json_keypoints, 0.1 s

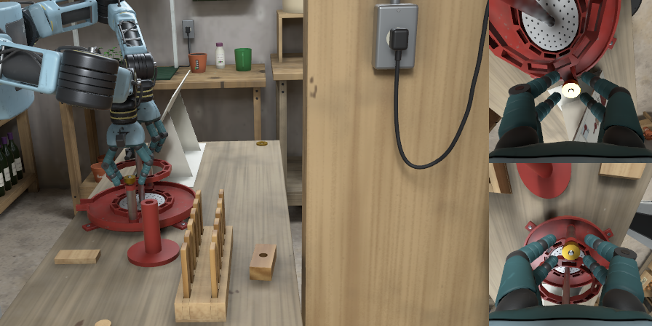R 337 -98 137, 0 0 -100, -99 10 0, 39, tips 19 -28 131, 19 28 131, -19 28 131, -19 -28 131. L 380 111 138, 0 0 -100, -81 59 0, 29, tips 18 23 131, 19 -23 131, -19 -23 131, -19 23 131. Base. Camera 387 -1365 596, 16 93 -33, 98 -18 -3
{"right": {"points": [337.5, -98.4, 257.3, 366.9, -101.2, 137.2, 307.8, -95.0, 137.3], "thumb": [18.9, -27.9, 131.0], "index": [18.6, 27.8, 131.0], "middle": [-18.6, 27.7, 131.1], "ring": [-18.6, -28.1, 131.1]}, "left": {"points": [379.9, 111.4, 257.8, 360.0, 126.0, 137.7, 400.1, 97.0, 137.8], "thumb": [18.3, 22.9, 131.2], "index": [18.6, -22.8, 131.3], "middle": [-18.6, -22.9, 131.3], "ring": [-18.6, 23.4, 130.9]}, "base": [0.0, 0.0, 0.000]}

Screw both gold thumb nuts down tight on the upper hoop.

{"right": {"points": [336.4, -98.0, 257.0, 360.3, -89.0, 137.0, 312.7, -106.3, 136.9], "thumb": [18.9, -23.2, 131.0], "index": [18.6, 23.2, 131.2], "middle": [-18.6, 22.9, 131.1], "ring": [-18.6, -23.2, 131.1]}, "left": {"points": [380.0, 111.8, 257.2, 360.0, 114.4, 137.2, 400.0, 109.5, 137.2], "thumb": [18.3, 17.8, 131.2], "index": [18.6, -18.1, 131.3], "middle": [-18.6, -18.3, 131.3], "ring": [-18.6, 19.0, 130.9]}, "base": [0.2, 0.2, 0.000]}
